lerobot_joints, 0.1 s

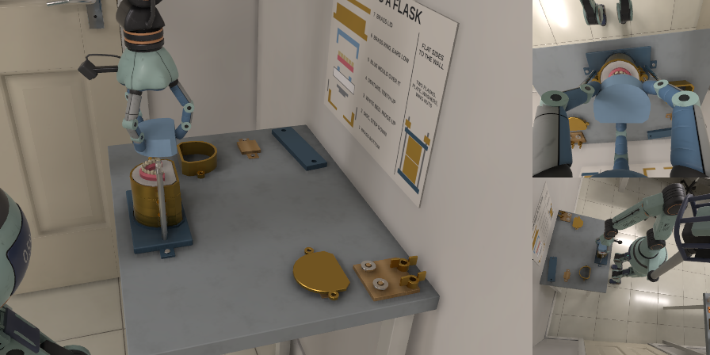R joints -10 1 136 -2 35 -43, 294 56 177, 0 0 -100, 57 82 0, 67, tips 0 -41 146, 37 21 147, -36 21 146. Torso joints 280. Base. Camera 245 -788 605, 24 82 -53, 96 -27 3
{"j1.pos": -10.4, "j2.pos": 1.4, "j3.pos": 136.4, "j4.pos": -2.2, "j5.pos": 34.5, "j6.pos": -43.0, "grip.pos": 47, "thumb_x.pos": 0.0, "thumb_y.pos": -40.6, "thumb_z.pos": 146.3, "index_x.pos": 36.5, "index_y.pos": 21.3, "index_z.pos": 146.7, "middle_x.pos": -36.3, "middle_y.pos": 20.8, "middle_z.pos": 146.4, "t1.pos": 280.3, "forward.pos": 0.0, "left.pos": 0.0, "turn_left.pos": 0.0}

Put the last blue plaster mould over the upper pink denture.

{"j1.pos": -9.9, "j2.pos": 3.3, "j3.pos": 138.9, "j4.pos": -2.8, "j5.pos": 30.6, "j6.pos": -48.4, "grip.pos": 37, "thumb_x.pos": 0.0, "thumb_y.pos": -26.9, "thumb_z.pos": 143.4, "index_x.pos": 18.6, "index_y.pos": 10.7, "index_z.pos": 141.8, "middle_x.pos": -19.5, "middle_y.pos": 11.0, "middle_z.pos": 141.6, "t1.pos": 280.3, "forward.pos": 0.0, "left.pos": 0.0, "turn_left.pos": 0.0}
